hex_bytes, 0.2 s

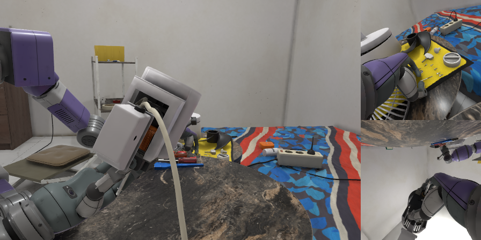R -59 135 342, 72 -69 2, 22 26 94, 75, tips 23 4 124, 21 95 125, 4 94 126, -12 93 122. L 62 370 955, 24 97 -9, -34 0 -94, 6, tips 18 -31 106, 18 -62 108, 7 -43 74, -10 -40 66. Camera 375, 0 23 97, 100 -2 0

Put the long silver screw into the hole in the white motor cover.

8008008008008008005E48008008008008008008008008008008008007F2800840800800800EF7800800800800800800800800800800800800
